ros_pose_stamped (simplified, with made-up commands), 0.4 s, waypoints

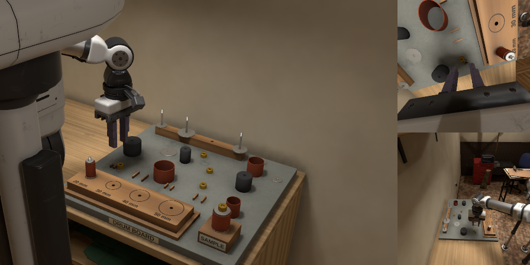R 635 116 911, 0 0 -100, -99 13 0, 28. Base. Camera -163 -486 1455, 80 38 -46, 46 -89 7
pose: {position: {x: 0.6355, y: 0.1159, z: 0.9106}, orientation: {x: 0.661, y: -0.751, z: -0.002, w: 0.001}}
gripper: {position: 0.0279}
base: {forward: 0.0000, left: 0.0000, turn_left: 0.000}

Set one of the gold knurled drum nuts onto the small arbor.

pose: {position: {x: 0.6424, y: 0.1151, z: 0.8971}, orientation: {x: 0.791, y: -0.612, z: -0.001, w: 0.000}}
base: {forward: -0.0002, left: -0.0001, turn_left: 0.000}
